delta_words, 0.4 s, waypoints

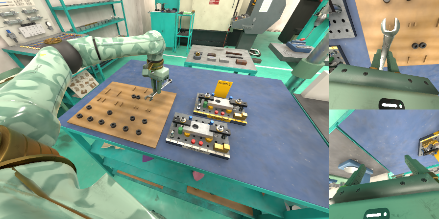R 497 265 130, 26 87 41, -84 -1 54, 110. L -38 353 487, 0 100 0, -82 0 57, 18. Base. Camera 1324, 0 71 70, 100 0 0

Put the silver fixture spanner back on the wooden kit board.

R right 0 L left 41 down 2 away 54 ccw 35 close 18 B500500500
